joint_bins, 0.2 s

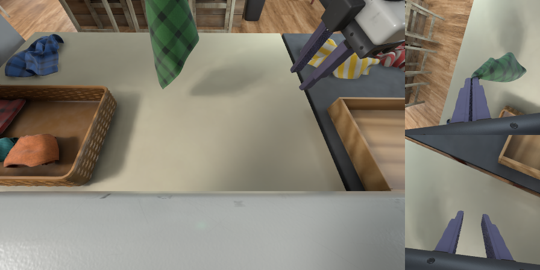R joints 140 49 -122 117 -69 78 -45, 426 -219 906, 21 0 -98, -95 -25 -20, 36. L joints 141 24 -93 83 107 -94 -6, 494 96 1148, 54 -4 -84, -77 -42 -48, 2. Torso joints 193. Base. Head 0 60. Camera 137 0 1145, 50 0 -87, 0 -100 0

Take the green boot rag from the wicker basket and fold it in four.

128 128 128 128 128 128 128 72 126 123 127 119 130 129 152 0 128 128 128 128 128 128
